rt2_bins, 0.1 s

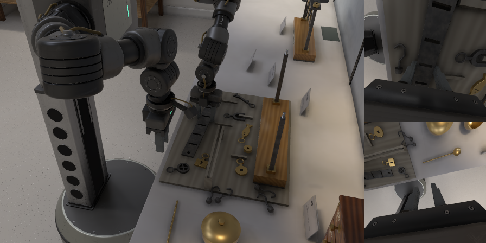R 368 -349 981, 0 0 -100, -1 -100 0, 31. L 421 61 762, 2 0 -100, 99 -11 2, 44. Base. Camera 578 -1038 1647, -17 75 -64, 97 23 1

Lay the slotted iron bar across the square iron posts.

0 128 128 128 128 128 128 184 128 128 128 128 128 128 130 128 128 128
